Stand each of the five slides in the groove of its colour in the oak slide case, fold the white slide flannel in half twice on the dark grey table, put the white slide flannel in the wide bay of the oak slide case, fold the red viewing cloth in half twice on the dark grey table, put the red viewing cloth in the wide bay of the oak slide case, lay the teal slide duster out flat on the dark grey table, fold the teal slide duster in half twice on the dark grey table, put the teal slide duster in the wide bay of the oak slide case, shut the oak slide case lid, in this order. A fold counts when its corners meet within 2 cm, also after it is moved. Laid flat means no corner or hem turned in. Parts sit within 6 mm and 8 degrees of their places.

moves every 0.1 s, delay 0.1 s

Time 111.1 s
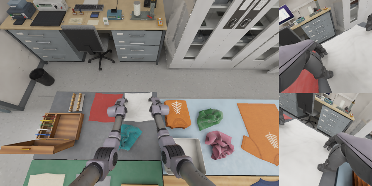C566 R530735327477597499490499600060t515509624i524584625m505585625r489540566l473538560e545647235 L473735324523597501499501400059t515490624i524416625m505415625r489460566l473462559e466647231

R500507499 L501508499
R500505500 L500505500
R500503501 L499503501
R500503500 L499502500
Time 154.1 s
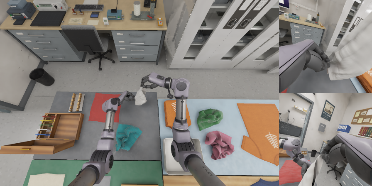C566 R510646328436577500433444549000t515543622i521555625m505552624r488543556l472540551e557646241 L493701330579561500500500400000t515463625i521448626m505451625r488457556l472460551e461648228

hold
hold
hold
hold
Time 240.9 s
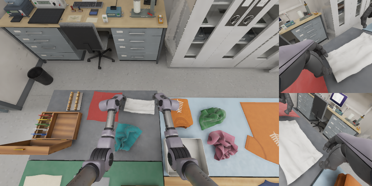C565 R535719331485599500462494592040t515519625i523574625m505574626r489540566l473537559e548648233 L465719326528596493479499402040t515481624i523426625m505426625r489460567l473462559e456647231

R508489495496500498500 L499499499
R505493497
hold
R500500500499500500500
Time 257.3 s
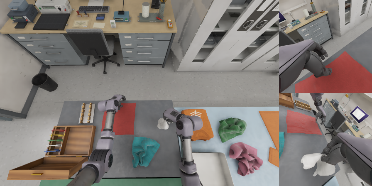C566 R547695287497600496433501574000t513535625i521550625m505550626r488543555l472540551e557655195 L464722328528596493478499402040t515481624i523426625m505426625r489460567l473462559e454652232

R515502486497514496500
R514502486497513495500
R512503486497512496500
R511503487498512496500
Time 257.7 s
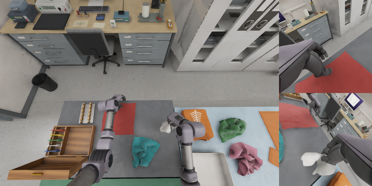C566 R552696282501600491448508585000t513535625i521550625m505550626r488543555l472540551e556654188 L464722328528596493478499402040t515481624i523426625m505426625r489460567l473462559e453652232

R510502488498510496500
R508502490497508497500
R503503499497505498500
R498505507498502498500
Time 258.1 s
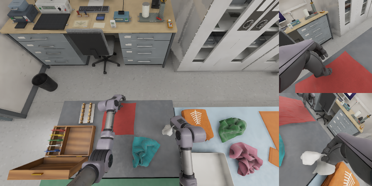C566 R557697276505599487463514592000t513535625i521549625m505550626r488543555l472540551e554652182 L464722328528596493478499402040t515481624i523426625m505426625r489460567l473462559e454652232

R494506513497500499500
R494506514496500499500
R495507515496500498500
R494509515496500498500
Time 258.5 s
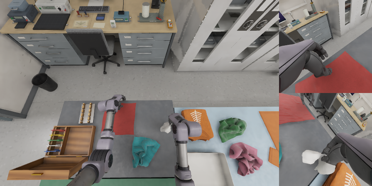C566 R555699281506598482464519591000t513535625i521549625m505550626r488543555l472540551e550654189 L464722328528596493478499402040t515481624i523426625m505426625r489460567l473462559e454652232

R493510516496500498500
R493511516496500498500
R494513517496500498500
R494514516496500498500
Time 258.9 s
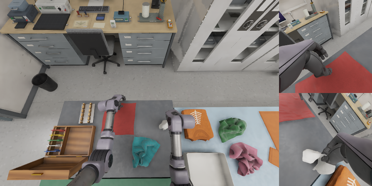C566 R552704288509597476465526590000t513535625i521549625m505550626r488543555l472540551e545655199 L464722328528596493478499402040t515481624i523426625m505426625r489460567l473462559e454652232

R494515516495500498500
R493516516495500498500
R494517516495500498500
R493517516496500498500
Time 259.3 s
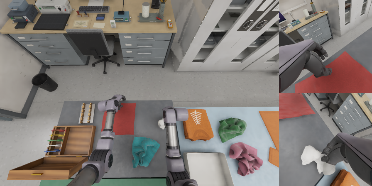C566 R550710294512594469466533588000t513535625i521549625m505550626r488543555l472540551e543656209 L464722328528596493478499402040t515481624i523426625m505426625r489460567l473462559e454652232

R494517516496500498500
R493516516495500498500
R494515516495500498500
R493515517496500498500
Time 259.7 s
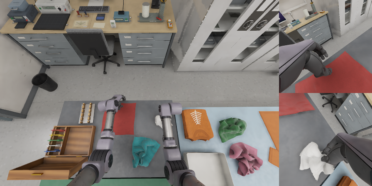C566 R547718301515591461467542585000t513535625i521549625m505550626r488543555l472540551e541654220 L464722328528596493478499402040t515481624i523426625m505426625r489460567l473462559e454652232

R494515515496500498500
R494514515496500498500
R494513515496500498500
R494512514496500499500
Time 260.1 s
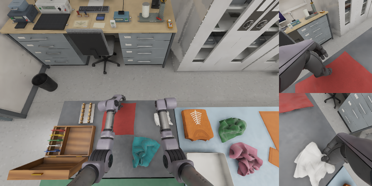C566 R545724308517588455468548582000t513535625i521549625m505550626r488543555l472540551e540652232 L464722328528596493478499402040t515481624i523426625m505426625r489460567l473462559e454652232

R495511513497500499500
R496511512497500499500
R496510511497500499500
R496508510498500499500
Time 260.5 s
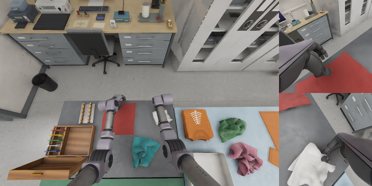C566 R542729313519585450469553579000t513535625i521549625m505550626r488543555l472540551e540648243 L464722328528596493478499402040t515481624i523426625m505426625r489460567l473462559e454652232

hold
R499501501
hold
hold
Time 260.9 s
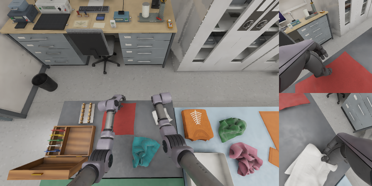C566 R542731315519584449469554578000t513535625i521549625m505550626r488543555l472540551e540645248 L464722328528596493478499402040t515481624i523426625m505426625r489460567l473462559e454652232

Rt505532486i499484493m500485491
Rt504522491i499493497m500494494r500499503l500499502
Rt502502497i501511500m500511498r500499505l500499504
Rt502487499i502520501m500518500r500496507l500500506
Rt502482500i502521500m500522501r500498507l500500506
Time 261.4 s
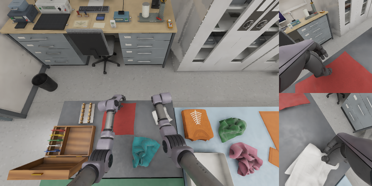C566 R542731315519584449469554578003t514537623i521555625m505556624r488541559l473539554e540645248 L464722328528596493478499402040t515481624i523426625m505426625r489460567l473462559e454652232

Ri501516500r500499506l500499504
Rt500494500i501507499m500506500r500501503l500498503
Ri500502500
hold
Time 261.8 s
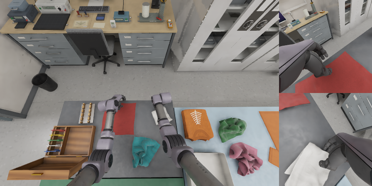C566 R542731315519584449469554578038t515520624i523573625m505573625r489540566l473538560e540645248 L464722328528596493478499402040t515481624i523426625m505426625r489460567l473462559e454652232

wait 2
Ri500501500
hold
R500499500501500500500
R500498501503500501500
R500497501504500501500
R500497501504500501500
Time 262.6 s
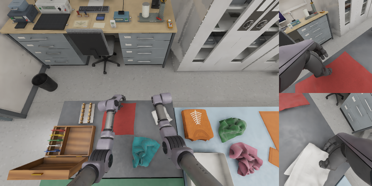C566 R542730315518586452469552580038t515520624i523573625m505573625r489540566l473537560e540646247 L464722328528596493478499402040t515481624i523426625m505426625r489460567l473462559e454652232

R499497501504500502500
R500497501504500502500
R500498500503500501500
R500497501503500501500
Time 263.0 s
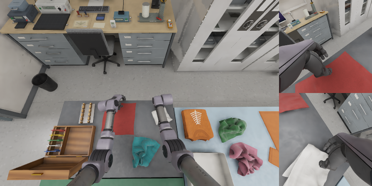C566 R542729316517589457468546583038t515520624i523573625m505573625r489540566l473537560e540648243 L464722328528596493478499402040t515481624i523426625m505426625r489460567l473462559e454652232

R499494501
R500491501
R499489502
R499488502
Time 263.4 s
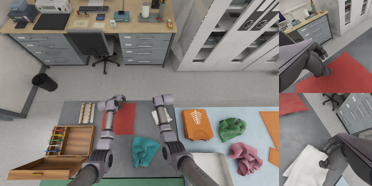C566 R541726317516590459467544584038t515520624i523573625m505573625r489540566l473537560e540649241 L464722328528596493478499402040t515481624i523426625m505426625r489460567l473462559e454652232

R500488501
R500488500500499501500
R500490500501495502500
R500490499502491503500
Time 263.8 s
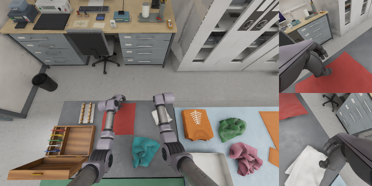C566 R541721317516590459466543583038t515520624i523573625m505573625r489540566l473537560e539649240 L464722328528596493478499402040t515481624i523426625m505426625r489460567l473462559e454652232

R501491496502489503500
R501491493502488504500
R501491489502486504500
R502491485502485505500
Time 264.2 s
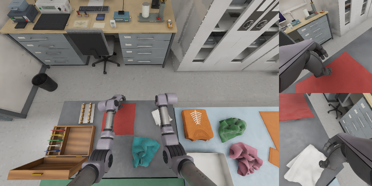C566 R541717315517592465450538578038t515520624i523573625m505573625r489540566l473537560e540650236 L464722328528596493478499402040t515481624i523426625m505426625r489460567l473462559e454652232

R503492483502485505500
R503493481503484505500
R503495480503483505500
R503497480502483506500
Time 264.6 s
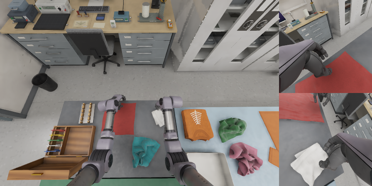C566 R542714308518595474430531565038t515520624i523573625m505573625r489540566l473537560e543653229 L464722328528596493478499402040t515481624i523426625m505426625r489460567l473462559e454652232

R503498482502483506500
R503499483503482506500
R502500483503482506500
R502500483503482506500
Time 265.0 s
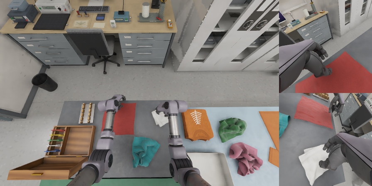C566 R543713300516597483413522545038t515520624i523573625m505573625r489540566l473537560e548655222 L464722328528596493478499402040t515481624i523426625m505426625r489460567l473462559e454652232

R502500484502483506500
R502500485502483506500
R503501485503484505500
R503500485503484505500
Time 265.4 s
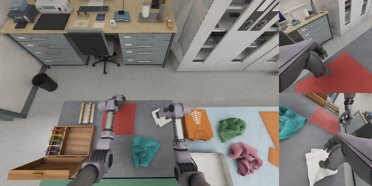C566 R544713294511599490403513522038t515520624i523573625m505573625r489540566l473537560e553656218 L464722328528596493478499402040t515481624i523426625m505426625r489460567l473462559e454652232

R502501486502484505500
R502501487502485505500
R502501488502486505500
R502501489502487505500
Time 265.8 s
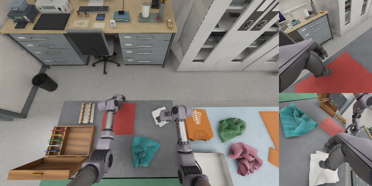C566 R545713289506600496400506501038t515520624i523573625m505573625r489540566l473537560e558656215 L464722328528596493478499402040t515481624i523426625m505426625r489460567l473462559e454652232

R501501490502488504500
R501501491502490503500
R501501494501494502500
hold
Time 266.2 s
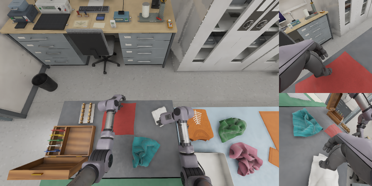C566 R545714284500600500402500482038t515520624i523573625m505573625r489540566l473537560e560656213 L464722328528596493478499402040t515481624i523426625m505426625r489460567l473462559e454652232

hold
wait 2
Rt499497501i500504501m500496498
Rt499487502i501515502m500483487
Rt500476501i502524501m500472467
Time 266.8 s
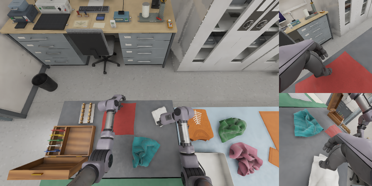C566 R545714284500600500402500482039t515520624i523574625m505573625r489540566l473537560e561656213 L464722328528596493478499402040t515481624i523426625m505426625r489460567l473462559e454652232

Rt500474498i502525498m500478459
Rt501482497m500490467
Rm500497486
Rm500499494
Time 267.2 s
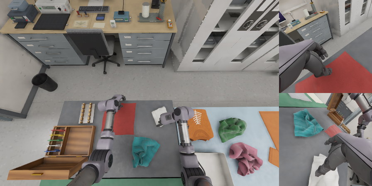C566 R545714284500600500402500482067t515491624i526603625m505544581r489540566l473537560e561656213 L464722328528596493478499402040t515481624i523426625m505426625r489460567l473462559e454652232

Rm500500497
Rt500501500i500498500
R499501500500499500500t500504501i500495501
R499503500t500507501i499492501
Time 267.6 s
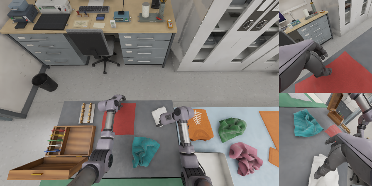C566 R545714284500600500402500482070t515489623i526603625m505543575r489540566l473537560e561656213 L464722328528596493478499402040t515481624i523426625m505426625r489460567l473462559e454652232

R499505500500498500500t500510501i499491501
R500506500500498500500t500511500i499490500
R499506500500498500500t500511500i499490500
R499506499500498500500t499510500i499491500
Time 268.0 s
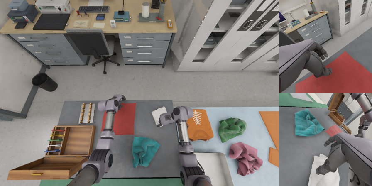C566 R545716284499600500402500480053t515500625i525592626m505543575r489540566l473537560e560656214 L464722328528596493478499402040t515481624i523426625m505426625r489460567l473462559e454652232

R499507499500497500500t499510500i499491500
R499507500500497500500t500511500i499490500
R499507500500497500500t500510500i499490500
R499507500500497500500t500508500i499494500
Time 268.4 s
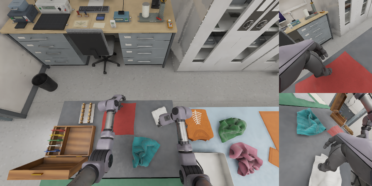C566 R544719284499600500403499476034t515513625i523580626m505543575r489540566l473537560e559656215 L464722328528596493478499402040t515481624i523426625m505426625r489460567l473462559e454652232

R499507500t500506500i499494500
R499507500500498500500t500503499i499491498m500500499l500500499
R499508499500497500500t500499500i500497500l500500499
R499508499500497500500t500501500i500501500l500501500
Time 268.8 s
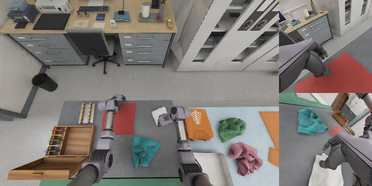C566 R544722284499600500404499472020t515522624i522570626m505543575r489540566l473537560e558656217 L464722328528596493478499402040t515481624i523426625m505426625r489460567l473462559e454652232

R499506500500497500500l500500501
R499506500i500501500
R499506501500498499500
R499506500500498499500
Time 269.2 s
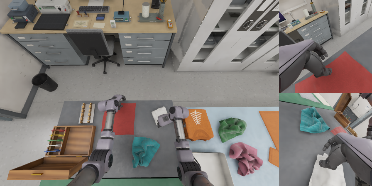C566 R544725283499600500405499468020t515522624i523570626m505543574r489540566l473538560e557656218 L464722328528596493478499402040t515481624i523426625m505426625r489460567l473462559e454652232

R499505500500498500500
R500504499500498500500
R500502500
hold
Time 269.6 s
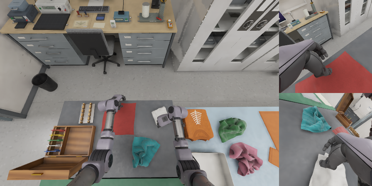C566 R543727283500600500406500465019t515522624i523570626m505543574r489540566l473537560e556656220 L464722328528596493478499402040t515481624i523426625m505426625r489460567l473462559e454652232

hold
R500500500
hold
R500502500500503500500
R500504501500507500500
R500505500500508500500
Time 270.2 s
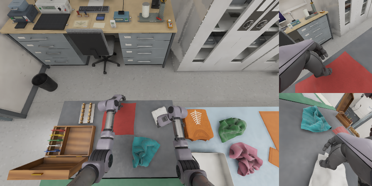C566 R543727284500600500406500467019t515522624i523570626m505543574r489540566l473537560e556656220 L464722328528596493478499402040t515481624i523426625m505426625r489460567l473462559e454652232

R500504500500508500500
R500504501500508500500
R500505502500507500500
R500505501
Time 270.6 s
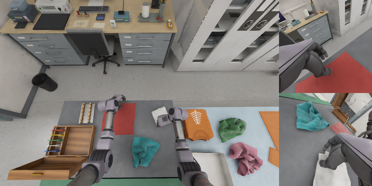C566 R543729284500600500402500478019t515522624i523570626m505543574r489540566l473537560e557656218 L464722328528596493478499402040t515481624i523426625m505426625r489460567l473462559e454652232

R500505500
R500505500
R500505500500501500500
R500505500
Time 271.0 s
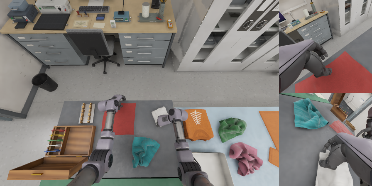C566 R543732284500600500402500481019t515522624i523570626m505543574r489540566l473537560e557656218 L464722328528596493478499402040t515481624i523426625m505426625r489460567l473462559e454652232

R500505500
hold
R500501500
hold
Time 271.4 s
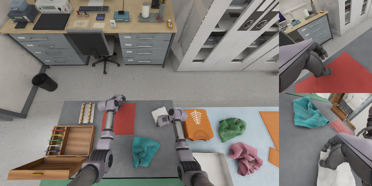C566 R543733284500600500402500482019t515523624i523570626m505543574r489540566l473537560e557656219 L464722328528596493478499402040t515481624i523426625m505426625r489460567l473462559e454652232

hold
Rt500501500i500498500
Rt500505500i499495500
Ri499495500
Rt500505500i499494500
Rt500504500i499494500
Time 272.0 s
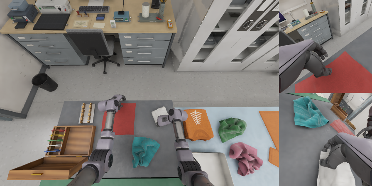C566 R543733284500600500402500482014t515526624i522566626m505543574r489540566l473537560e557656219 L464722328528596493478499402040t515481624i523426625m505426625r489460567l473462559e454652232

Rt500504500i499494500
Rt500504500i499494500
Rt500504500i499494500
Rt500505500i499493500
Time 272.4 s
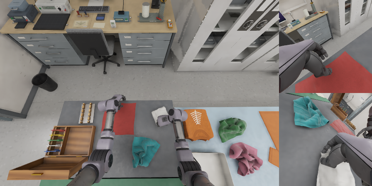C566 R543733284500600500402500482006t515530624i521559626m505543574r489540566l473537560e557656219 L464722328528596493478499402040t515481624i523426625m505426625r489460567l473462559e454652232

Rt500505500i499493499
Rt500505500i499492498
Rt500506500i499493498
Rt501506500
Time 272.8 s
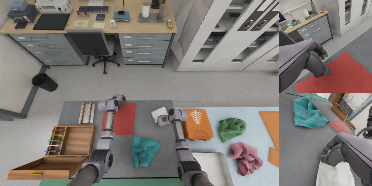C566 R543733284500600500402500482000t514534625i521552626m505543574r489540566l473537560e557656219 L464722328528596493478499402040t515481624i523426625m505426625r489460567l473462559e454652232

Rt501507500
Rt501508498i499494498l500500499
Rt502516494i499485493m500500498r500500498l500500498
Rt503524490i498477489m500500497r500500497l500500497
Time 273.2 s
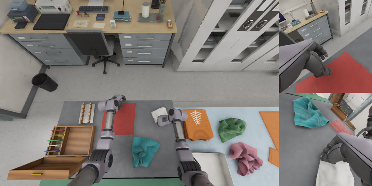C566 R543733284500600500402500482000t514537626i521551626m505543574r489540566l473537560e557656218 L464722328528596493478499402040t515481624i523426625m505426625r489460567l473462559e454652232

Rt504525490i498476488m500500497r500500497
R499501500m500500497r500500497l500500498
Rm500500497r500500497l500500498
Rm500500497r500500497l500500498
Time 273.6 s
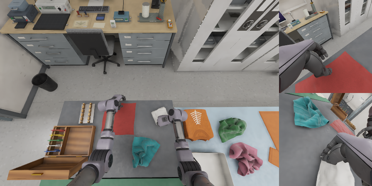C566 R543733284500600500402500482000t512538624i520548625m505543570r489540562l473538557e557656219 L464722328528596493478499402040t515481624i523426625m505426625r489460567l473462559e454652232

Rm500500497r500501497l500500498
Rm500500497r500501497l500501498
Rm500500497l500501498
Rm500500497r500501498l500501498
